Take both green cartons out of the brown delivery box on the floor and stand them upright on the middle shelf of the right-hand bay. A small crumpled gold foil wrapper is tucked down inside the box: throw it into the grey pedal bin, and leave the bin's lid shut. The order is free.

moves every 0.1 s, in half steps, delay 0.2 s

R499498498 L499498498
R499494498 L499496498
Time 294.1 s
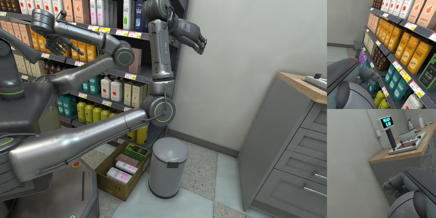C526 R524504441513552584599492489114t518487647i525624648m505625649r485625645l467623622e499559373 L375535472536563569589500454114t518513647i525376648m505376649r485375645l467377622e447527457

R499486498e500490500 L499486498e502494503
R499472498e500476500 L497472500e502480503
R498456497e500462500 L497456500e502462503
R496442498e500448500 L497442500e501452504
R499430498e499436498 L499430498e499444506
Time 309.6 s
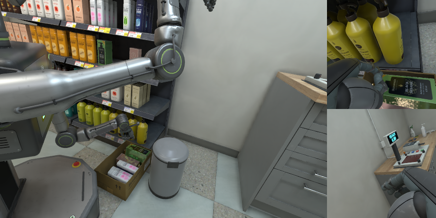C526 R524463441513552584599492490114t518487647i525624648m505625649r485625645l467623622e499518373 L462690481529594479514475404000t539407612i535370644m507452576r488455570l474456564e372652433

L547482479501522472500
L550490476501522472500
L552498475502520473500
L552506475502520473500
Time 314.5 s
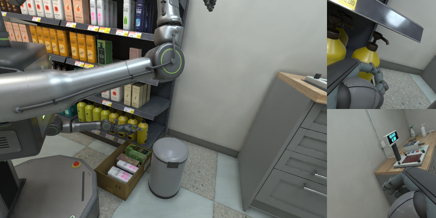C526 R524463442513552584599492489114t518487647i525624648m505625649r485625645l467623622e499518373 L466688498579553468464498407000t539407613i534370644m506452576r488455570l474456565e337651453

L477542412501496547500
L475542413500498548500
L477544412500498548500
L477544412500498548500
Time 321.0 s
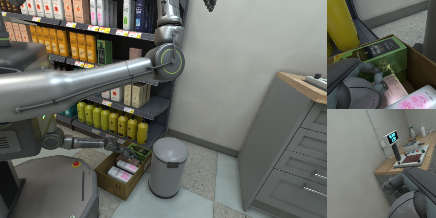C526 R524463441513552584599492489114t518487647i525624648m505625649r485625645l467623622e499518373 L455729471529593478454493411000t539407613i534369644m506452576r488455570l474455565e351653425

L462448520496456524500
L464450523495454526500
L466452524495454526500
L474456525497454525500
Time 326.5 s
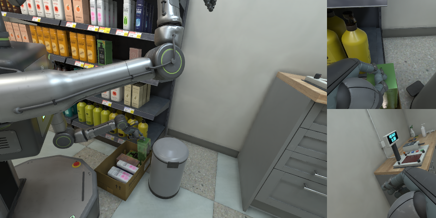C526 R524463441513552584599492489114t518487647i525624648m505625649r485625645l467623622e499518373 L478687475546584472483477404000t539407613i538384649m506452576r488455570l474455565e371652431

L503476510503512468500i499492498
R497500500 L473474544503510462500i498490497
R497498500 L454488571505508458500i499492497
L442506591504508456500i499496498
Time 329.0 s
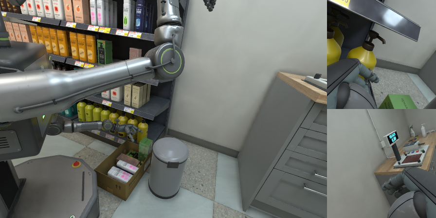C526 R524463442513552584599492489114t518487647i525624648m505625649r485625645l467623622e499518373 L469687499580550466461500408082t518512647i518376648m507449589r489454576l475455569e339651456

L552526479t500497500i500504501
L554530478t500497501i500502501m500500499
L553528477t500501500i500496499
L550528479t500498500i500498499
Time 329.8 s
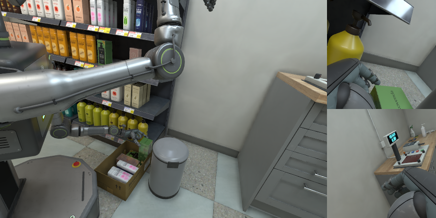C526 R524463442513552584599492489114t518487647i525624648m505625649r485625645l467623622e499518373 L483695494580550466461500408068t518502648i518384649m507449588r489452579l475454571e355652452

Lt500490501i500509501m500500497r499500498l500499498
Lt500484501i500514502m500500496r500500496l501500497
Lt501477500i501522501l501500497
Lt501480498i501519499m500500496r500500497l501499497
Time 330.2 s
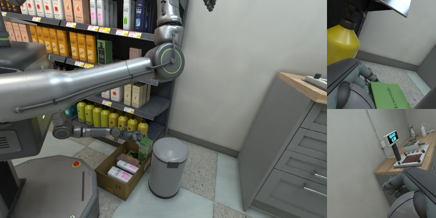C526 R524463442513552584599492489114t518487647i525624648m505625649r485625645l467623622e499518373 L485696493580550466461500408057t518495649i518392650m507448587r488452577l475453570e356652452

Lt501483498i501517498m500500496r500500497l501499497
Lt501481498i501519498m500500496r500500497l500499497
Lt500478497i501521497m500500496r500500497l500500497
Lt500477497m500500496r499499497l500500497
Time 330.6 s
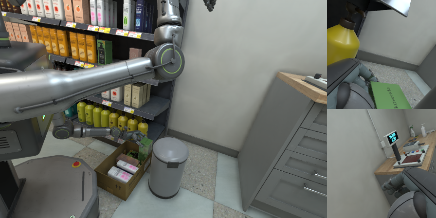C526 R524463442513552584599492489114t518487647i525624648m505625649r485625645l467623622e499518373 L485697493580550466461500408046t518487649i518400650m507448583r489452573l475452566e357652452

Lt501476496r499499497l500499497
Lm500500496r500499497
hold
Lt501476497m500500497r500498498l500499499
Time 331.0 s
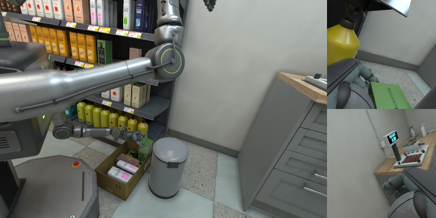C526 R524463442513552584599492489114t518487647i525624648m505625649r485625645l467623622e499518373 L485697493580550466461500408046t518488648i518401650m508447579r488451568l474451562e357652452

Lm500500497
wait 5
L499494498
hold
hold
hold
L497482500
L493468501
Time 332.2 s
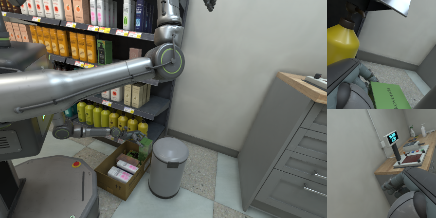C526 R524463442513552584599492489114t518487647i525624648m505625649r485625645l467623622e499518373 L485696493580550466461500408046t518488648i518401650m508447576r488450567l474450561e357652451

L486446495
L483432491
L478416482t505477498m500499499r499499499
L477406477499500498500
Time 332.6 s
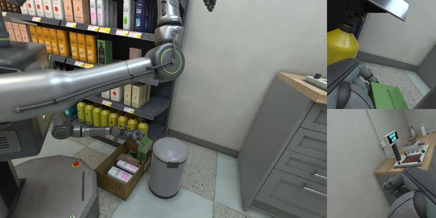C526 R524463442513552584599492489114t518487647i525624648m505625649r485625645l467623622e499518373 L484692492580550466461500408046t515487648i517400650m508447575r488450567l474450561e354653451

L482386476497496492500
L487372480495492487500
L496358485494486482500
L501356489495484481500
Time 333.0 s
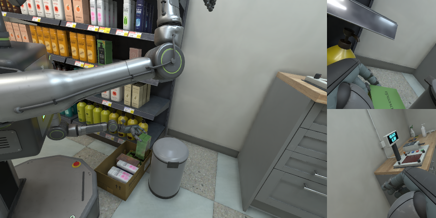C526 R524463442513552584599492489114t518487647i525624648m505625649r485625645l467623622e499518373 L480676489581549467462499407046t517487648i517400650m508446574r488449566l474450561e349653447

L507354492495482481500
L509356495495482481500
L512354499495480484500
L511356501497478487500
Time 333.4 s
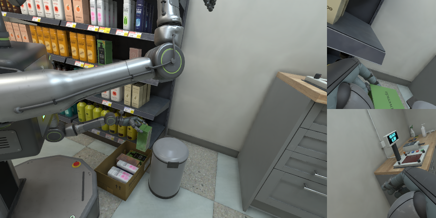C526 R524463442513552584599492489114t518487647i525624648m505625649r485625645l467623622e499518373 L481653488588540473471500404046t517487648i517400650m508446574r488449566l474450561e351654443

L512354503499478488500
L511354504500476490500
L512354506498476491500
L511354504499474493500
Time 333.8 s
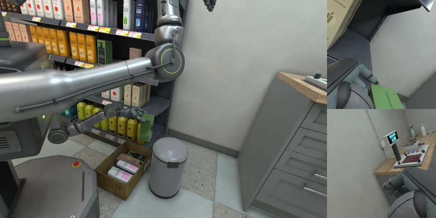C526 R524463442513552584599492489114t518487647i525624648m505625649r485625645l467623622e499518373 L483630489593533483482500402046t516487648i517400650m508446574r488449566l474450561e361653441

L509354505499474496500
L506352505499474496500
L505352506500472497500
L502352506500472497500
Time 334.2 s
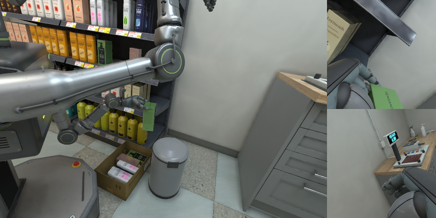C526 R524463442513552584599492489114t518487647i525624648m505625649r485625645l467623622e499518373 L485607490595530496496499400046t516487648i517400650m508446574r488449566l474450561e379650441

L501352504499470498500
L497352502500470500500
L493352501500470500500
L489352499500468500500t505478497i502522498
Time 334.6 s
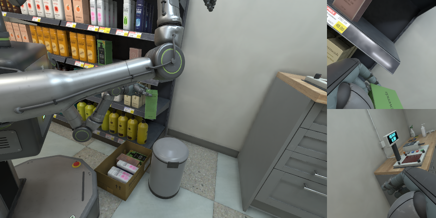C526 R524463442513552584599492489114t518487647i525624648m505625649r485625645l467623622e499518373 L485583492595528511512499401046t516487648i517400650m508446574r488449566l474450561e402641443

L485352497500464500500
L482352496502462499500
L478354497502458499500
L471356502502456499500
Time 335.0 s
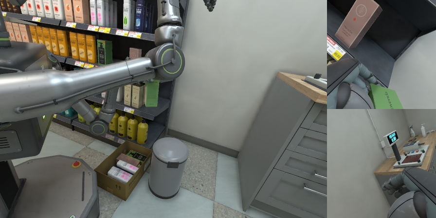C526 R524463442513552584599492489114t518487647i525624648m505625649r485625645l467623622e499518373 L483560494592528528530498405046t517487648i516400650m508446574r488449566l474450561e426625444

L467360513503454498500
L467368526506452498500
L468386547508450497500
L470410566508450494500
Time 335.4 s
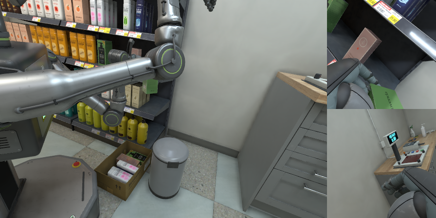C526 R524463441513552584599492489114t518487647i525624648m505625649r485625645l467623622e499518373 L478537496582527550552498415046t517487648i516400649m508446574r488449566l474450561e444605446

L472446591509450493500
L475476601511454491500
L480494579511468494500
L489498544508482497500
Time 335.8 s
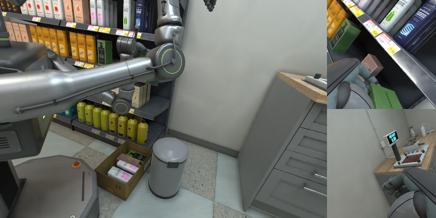C526 R524463441513552584599492489114t518487647i525624648m505625649r485625645l467623622e499518373 L473524508566523572574499433046t518487648i516400649m508446574r488449566l474450561e447596461

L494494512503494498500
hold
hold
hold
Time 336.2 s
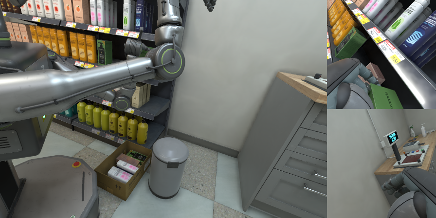C526 R524463442513552584599492489114t518487647i525624648m505625649r485625645l467623622e499518373 L471524516558519579581500441046t517487648i516400649m508446574r488449566l474450561e445597466

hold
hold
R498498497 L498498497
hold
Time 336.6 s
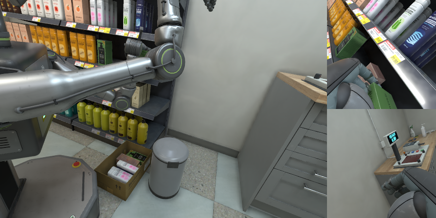C526 R524463441513552584599492489114t518487647i525624648m505625649r485625645l467623622e499518373 L471524516558519579581500441046t518487648i516400649m508446574r488449566l474450561e445597466

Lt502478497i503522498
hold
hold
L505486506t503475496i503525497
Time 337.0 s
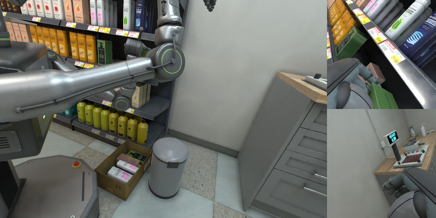C526 R524463441513552584599492489114t518487647i525624648m505625649r485625645l467623622e499518373 L471524516558519579581500441046t517487648i516400650m508446574r488449566l474450561e444597466

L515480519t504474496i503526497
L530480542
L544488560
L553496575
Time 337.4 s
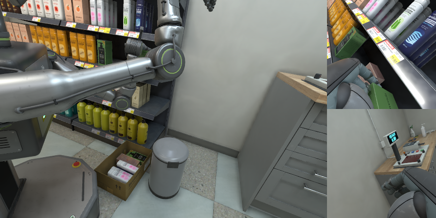C526 R524463441513552584599492489114t518487647i525624648m505625649r485625645l467623622e499518373 L472523518558519579581500441045t516486648i517400650m508446574r488449566l474450561e444595470

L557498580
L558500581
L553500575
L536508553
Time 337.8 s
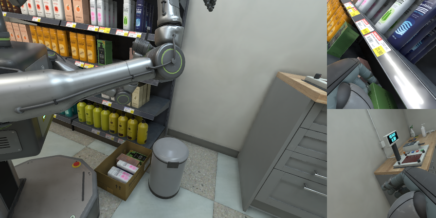C526 R524463442513552584599492489114t518487647i525624648m505625649r485625645l467623622e499518373 L481523530558519580581500441045t516486648i517400650m508446574r488449566l474450561e442591481

L517514525
L498516497
L487514480t503480498i502520498
L486508478t501493500i501507500
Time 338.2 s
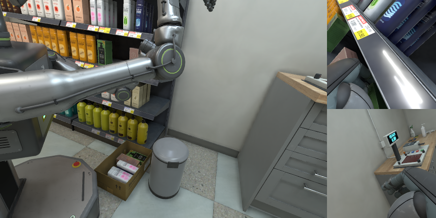C526 R524463442513552584599492489114t518487647i525624648m505625649r485625645l467623622e499518373 L487525539558519579581500441045t516486648i517400650m508446574r488449566l474450561e439591485

Lt499500500i500499500
Lt499501500
hold
Lt500501500i500501500
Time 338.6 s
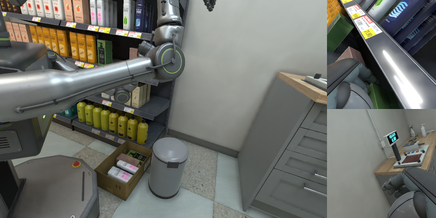C526 R524463441513552584599492489114t518487647i525624648m505625649r485625645l467623622e499518373 L485526537558518579581500441048t517488648i517398649m508446574r488449566l474450561e439593483

L499498498t500503500i500498500
Lt500508500i500494500m500501504r500502503l500502502
Lt501511500i501489500m500501507r500501504l501503504
Lt501508500i501492500m500501507r501503506l501502506
Li501498500m500500507r500501507
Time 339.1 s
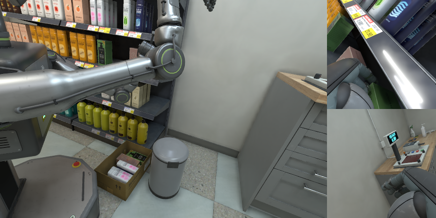C526 R524463441513552584599492489114t518487647i525624648m505625649r485625645l467623622e499518373 L485526537558519579581500441056t517494648i517393650m508447577r488450568l474452562e439593483

Li500502500m500501506
Lm500501505r500499504l500500502
Lm500501503r500500503l500500502
Lt500499500
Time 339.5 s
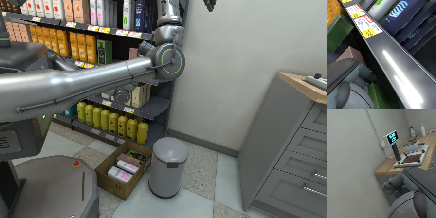C526 R524463441513552584599492489114t518487647i525624648m505625649r485625645l467623622e499518373 L485526537558519579581500441064t518500648i518389650m508448586r488452576l474453567e439593483

Lm500500501l501500502
hold
Lr500500501
Ll500500501
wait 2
L476494466t500504500i500496500
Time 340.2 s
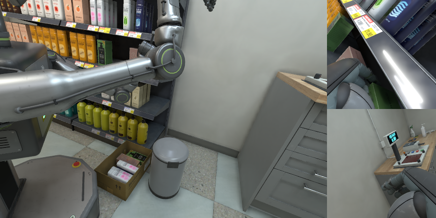C526 R524463441513552584599492489114t518487647i525624648m505625649r485625645l467623622e499518373 L485526537558519579581500441063t518499648i518389650m508448588r488452579l474453571e439593483

L454490434
L433486408
L428492401t501500500i500501500
L430524410495502506500t500496500i500502500r500500499
L436564421489504511500t500489501i500508501m500500497r500500497l501500498
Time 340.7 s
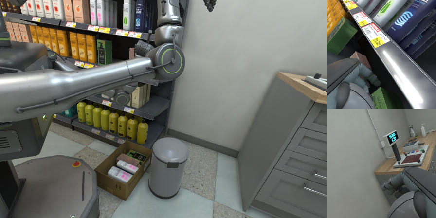C526 R524463441513552584599492489114t518487647i525624648m505625649r485625645l467623622e499518373 L478525527558519579580500441069t518503648i518385650m508448588r488452579l474453571e442596475

L445602439485506517500t499500500i500499500m499500500r500501500l501500500
L456624456482508519500t500504500i500498500m500500501r500500501
L464634470480508520500i500497499
L470638478479508522500
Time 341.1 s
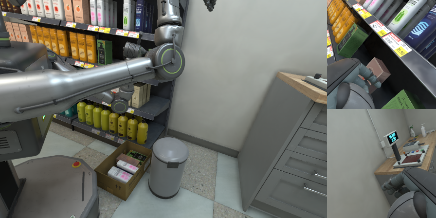C526 R524463441513552584599492490114t518487647i525624648m505625649r485625645l467623622e499518373 L469536514559527576579501438062t518498649i518388650m507449587r488452578l475453570e439607460

L474640482479508522500
L476640486480510523500
L479640489480510523500
L480640490478510524500
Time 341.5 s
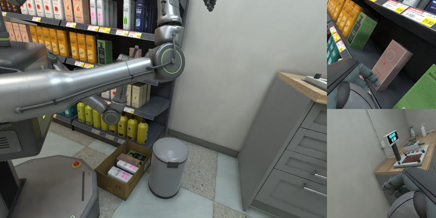C526 R524463441513552584599492490114t518487647i525624648m505625649r485625645l467623622e499518373 L464559510559542569575503434067t518502648i518387649m508448588r488452579l475453571e429622450

L481642492477510523500
L485642494477510523500
L486642495478510524500
L490642497478510524500
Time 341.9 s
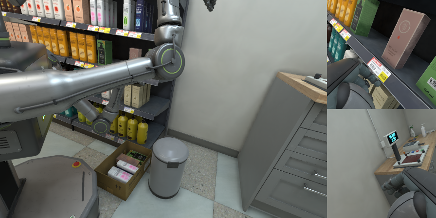C526 R524463441513552584599492489114t518487647i525624648m505625649r485625645l467623622e499518373 L461583509556557560571505429067t518502648i518387649m508448588r488452579l475453571e415634444

L492642493477510526500
L494642489477510526500
L496642485477510526500
L496640482477510526500
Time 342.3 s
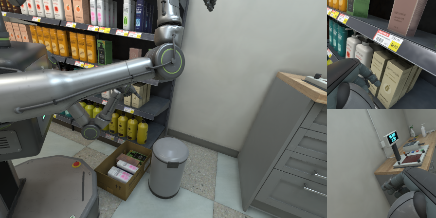C526 R524463441513552584599492489114t518487647i525624648m505625649r485625645l467623622e499518373 L459608508550571549566506425067t518502648i518387649m508448588r488452579l475453571e403641440

L497640480477510526500
L497640480477508526500
L497640477477508526500
L497640477477508526500
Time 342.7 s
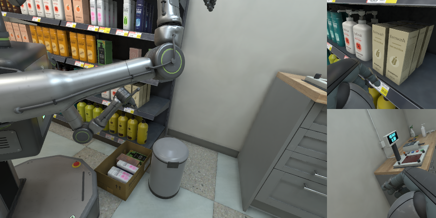C526 R524463441513552584599492489114t518487647i525624648m505625649r485625645l467623622e499518373 L458632504541583537561505421067t518502648i518387649m508448588r488452579l475453571e393646436

L496640475477510526500
L496640475477510526500
L493642475477510526500
L493642472478510524500
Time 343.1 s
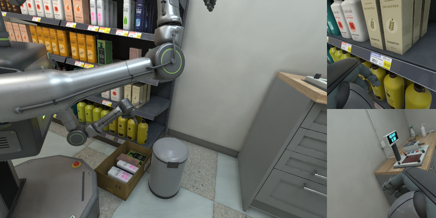C526 R524463441513552584599492489114t518487647i525624648m505625649r485625645l467623622e499518373 L458656500530592524556503418067t518502648i518387649m508448588r488452579l475453571e387648434

L491642472478510524500
L492640471478510524500
L491640472477510526500
L489640470476510524500
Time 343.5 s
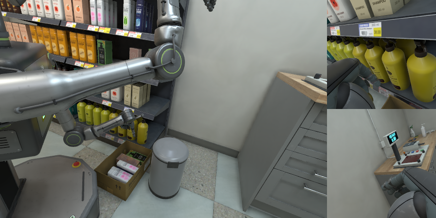C526 R524463441513552584599492489114t518487647i525624648m505625649r485625645l467623622e499518373 L456680495516598511552501414067t518502648i518387649m508448588r488452579l475453571e383649434

L487640470476510524500
L487632470477508523500
L490594477485506517500
hold
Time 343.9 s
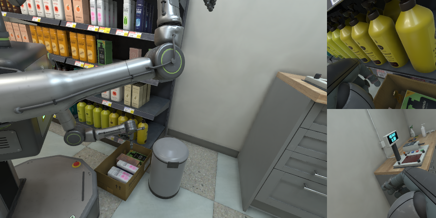C526 R524463441513552584599492489114t518487647i525624648m505625649r485625645l467623622e499518373 L454704490502600497547497412067t518502648i518387649m508448588r488452579l475453571e384649437

L496514495497502502500
hold
hold
hold
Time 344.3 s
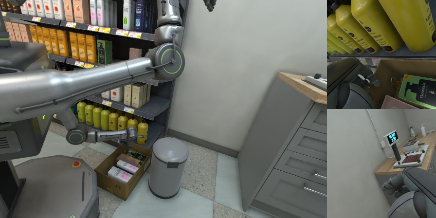C526 R524463441513552584599492489114t518487647i525624648m505625649r485625645l467623622e499518373 L452713487496600492545495411067t518502648i518387649m508448588r488452579l475453571e385648438

L500496500
hold
L501496502
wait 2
L501498502
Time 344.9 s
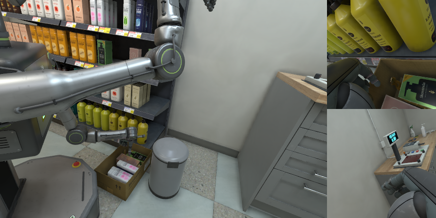C526 R524463441513552584599492489114t518487647i525624648m505625649r485625645l467623622e499518373 L452713488496600492545494411067t518502648i518387649m508448588r488452579l475453571e386648439

hold
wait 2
Lt506497501i501496499m500500501
Lt539474500i503484496m499501518r500501506l500501501
Lt564442484i508461483m497466554r498492538l499500519
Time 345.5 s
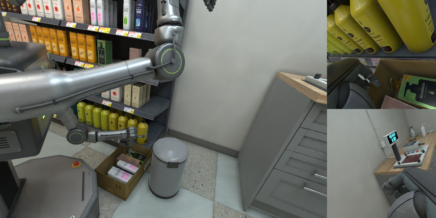C526 R524463441513552584599492489114t518487647i525624648m505625649r485625645l467623622e499518373 L453713488496600492545494411067t518502648i518387649m508448588r488452579l475453571e386648439

Lt558415461i511453472m497403551r493444563l490476547
Lt517408446i510466476m499380513r490391538l478425543
Lt482430454m501414481r490395499l478409512
Lt479466478i503493492r499440478l487431482
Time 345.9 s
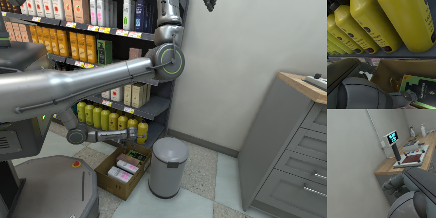C526 R524463441513552584599492489114t518487647i525624648m505625649r485625645l467623622e499518373 L453713488496600492545494411050t591429622i528341627m504382651r482420638l471441610e386648439

Lt489492497i501498497m500494495r502484489l497472482
Lt497506509i502508507m500530518r503508506l499494494
Lt491514517i503518516m500595515r505564520l503526516
Lt480520519i502531523m501621466r508611488l515578512
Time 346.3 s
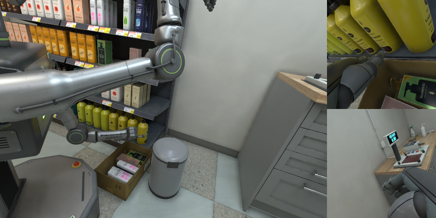C526 R524463441513552584599492489114t518487647i525624648m505625649r485625645l467623622e499518373 L453713488496600492545494411034t571380591i532332617m505326630r479336624l452357605e386648439

Lt471520513i501524516m501585433r507599440l521594472
Lt478510504m501529443r506549434l514562445
Lt490505500i500509504r501508463l509517453
Lt498503500m500500492l503500484
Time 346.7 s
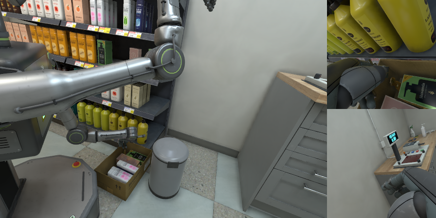C526 R524463441513552584599492489114t518487647i525624648m505625649r485625645l467623622e499518373 L453713488496600492545494411000t544402612i534363641m506453593r488456594l468452598e386648439

Lt500504501m500499494r500499493l501499494
L500516500t500503501m500499495r500498495
L500548503
L501580507r500499499
